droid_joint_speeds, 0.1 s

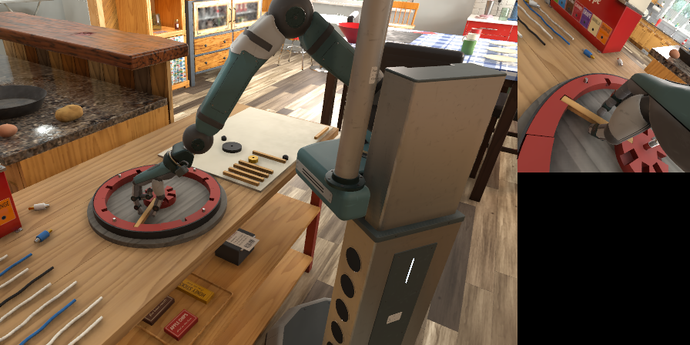R joints -76 43 107 -13 21, 182 592 38, -18 17 -97, 50 86 6, 9, tips 16 30 124, 16 63 126, 7 45 65. Torso joints 635. Base. Camera -662 643 617, 80 -34 -49, -37 -93 5

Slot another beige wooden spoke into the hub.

[0.00, 0.00, 0.00, 0.00, 0.00, 0.91, 0.000, 0.000, 0.000, 0.000, 0.000, 0.000, 0.000, 0.012, 0.020, 0.000, 0.000, 0.000, 0.00]
